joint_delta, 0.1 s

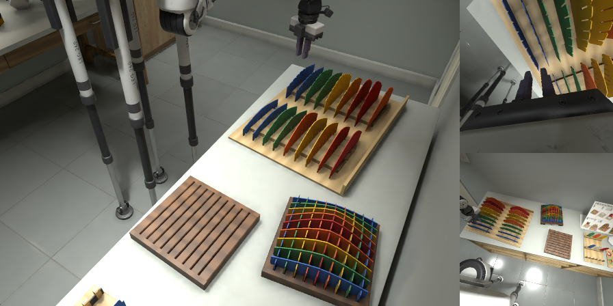R joints -95 95 81 118 81 96 85, 583 247 1005, -1 0 -100, 95 -32 -1, 18. Torso joints 668. Base. Camera 965 -888 1631, -37 62 -69, 85 52 1

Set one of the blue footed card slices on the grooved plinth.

R469478540471543477483500
